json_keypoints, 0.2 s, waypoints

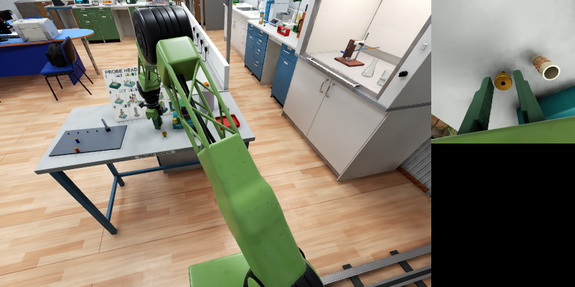R 911 310 19, 0 0 -100, 94 -35 0, 33. Base. Camera 20 176 679, 71 -16 -69, -22 -97 0
{"arm": {"points": [911.0, 309.7, 138.8, 885.9, 319.0, 18.8, 936.0, 300.4, 18.8]}, "base": [0.0, 0.0, 0.000]}

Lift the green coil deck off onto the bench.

{"arm": {"points": [911.1, 308.8, 181.5, 885.9, 318.0, 61.6, 936.1, 299.6, 61.5]}, "base": [0.0, -0.6, 0.000]}
